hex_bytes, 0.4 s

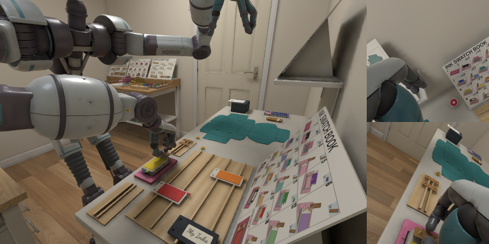R -82 367 608, -1 100 -2, 62 2 78, 3, tips 24 39 134, 27 69 136, 9 56 79. L 168 -84 717, 0 100 0, -84 0 54, 119, tips 22 14 152, 30 -130 154, 6 -130 154. Base. Camera 412, -1 36 93, 100 2 0

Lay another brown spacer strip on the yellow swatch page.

7FD7FD83A800800800FFF800800800800800800800800800800800800800800800000800800800800800800800800800800800800
